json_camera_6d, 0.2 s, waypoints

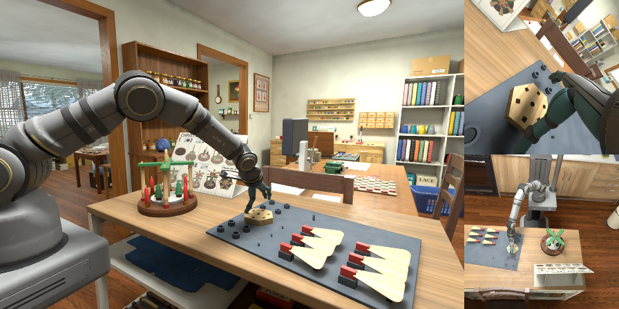R 83 175 786, 1 98 18, 56 -16 81, 81, tips 13 -31 89, 18 110 89, 3 111 91. Base. Camera 1190, 0 -99 -16
{"arm": {"position": [0.083, 0.175, 0.786], "rotation": [-0.826, -0.088, 0.556, 0.563, -0.156, 0.812], "gripper": 0.081, "thumb": [0.013, -0.031, 0.089], "index": [0.018, 0.110, 0.089], "middle": [0.003, 0.111, 0.091]}, "base": [0.000, 0.000, 0.000]}

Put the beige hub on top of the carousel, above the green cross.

{"arm": {"position": [0.083, 0.183, 0.788], "rotation": [-0.826, -0.088, 0.556, 0.563, -0.156, 0.812], "gripper": 0.081, "thumb": [0.013, -0.025, 0.095], "index": [0.018, 0.103, 0.095], "middle": [0.003, 0.104, 0.097]}, "base": [0.000, 0.000, 0.000]}
